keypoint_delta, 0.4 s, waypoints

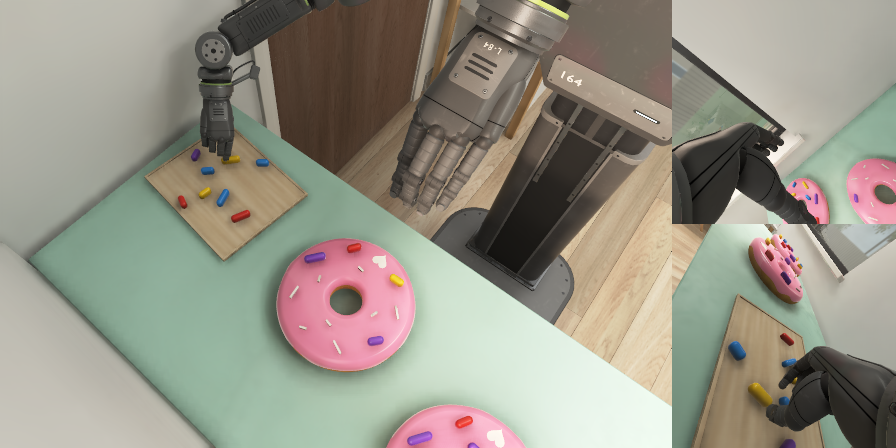R -226 837 648, -18 98 -4, 18 0 -98, 13, tips 13 21 104, 13 57 105, 5 37 62, -8 34 55, -18 33 50. L 90 359 273, 0 100 0, 63 0 77, 81, tips 13 10 103, 18 -89 104, 3 -90 105, -11 -90 102, -24 -88 86. Base. Camera 1683, 1 87 49, 100 -1 0

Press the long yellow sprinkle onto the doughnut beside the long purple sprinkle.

R506509500499500504500500495t500500500i501500500m500500500r500500500l500500500 L500500500 B500500500
